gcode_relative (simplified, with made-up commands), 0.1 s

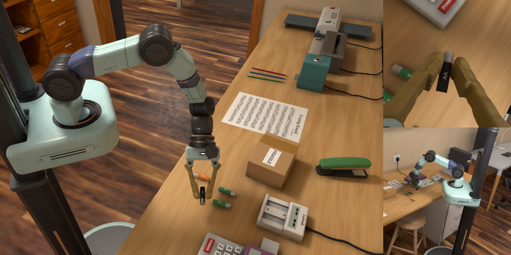R 316 -215 71, -22 -62 -75, -93 36 -3, 11. Camera 129 -643 703, 26 71 -66, 94 -34 0

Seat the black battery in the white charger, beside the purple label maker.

G91 G1 X17.3 Y-11.4 Z3.4 A0.5 B-0.8 C7.0 S0.2
